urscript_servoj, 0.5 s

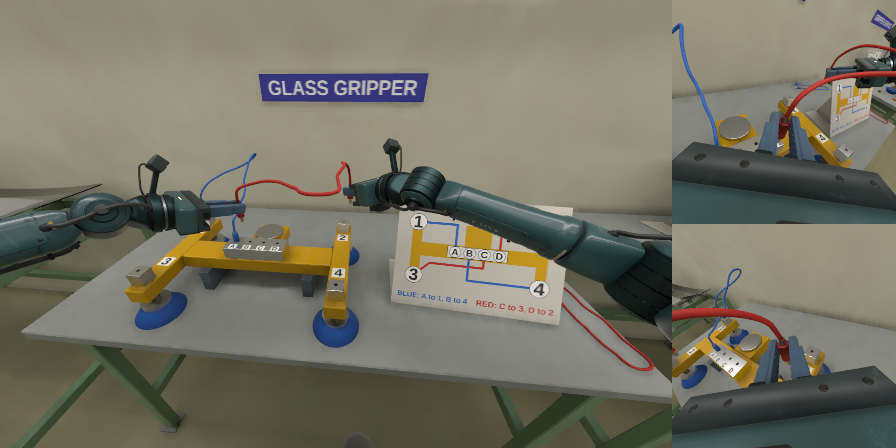R joints 86 29 -80 90 -130 35 39, 645 12 302, 73 60 -34, 63 -77 -1, 15. L joints 109 79 -110 111 -54 15 -36, 542 263 297, 74 -62 -27, -65 -76 0, 15. Torso joints 374. Base. Camera 118 7 525, 85 7 -52, 8 -100 0
servoj([1.4931, 0.5029, -1.3897, 1.5686, -2.2669, 0.6064, 0.6759]) # right
rq_move(221) # right
servoj([1.8995, 1.3874, -1.9246, 1.9450, -0.9340, 0.2686, -0.6223]) # left
rq_move(221) # left
set_torso([0.374])
set_base([0.000, 0.000, 0.0000])

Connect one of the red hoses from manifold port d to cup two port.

servoj([1.4606, 0.2220, -1.4592, 0.9319, -1.7052, 0.4167, 0.0083]) # right
rq_move(255) # right
servoj([1.5228, 1.1344, -1.6922, 1.7013, -0.7426, 0.1634, -0.9080]) # left
rq_move(255) # left
set_torso([0.372])
